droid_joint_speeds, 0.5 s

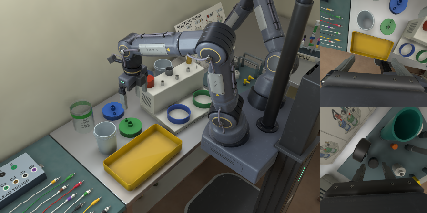R joints 8 44 -18 104 -14 28 31, 435 -335 44, 0 0 -100, -64 -77 0, 50. L joints 23 0 5 104 -20 71 -2, 350 378 317, 0 0 -100, 17 -99 0, 110. Torso joints 580. Base. Camera -383 999 1121, 52 -54 -66, -72 -70 0

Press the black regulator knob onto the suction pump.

[0.05, 0.15, 0.01, -0.03, 0.01, -0.13, 0.00, 0.55, 0.00, 0.00, 0.00, 0.00, 0.00, 0.00, 0.00, 0.00, 0.000, 0.000, 0.000, 0.000]
